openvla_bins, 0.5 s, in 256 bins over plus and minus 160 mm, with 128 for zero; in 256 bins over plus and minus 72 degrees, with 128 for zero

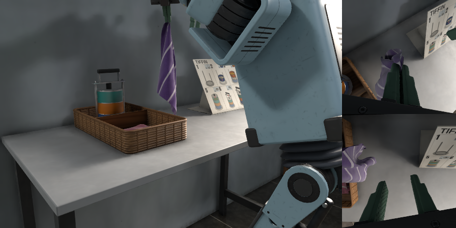R 108 -395 1226, -15 93 34, 62 -18 77, 36. L -13 -389 1122, 10 66 75, 99 0 -13, 2. Base. Camera 304, 0 -98 -22

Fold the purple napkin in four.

144 152 124 140 100 144 84 117 112 120 103 84 115 0 128 128 128
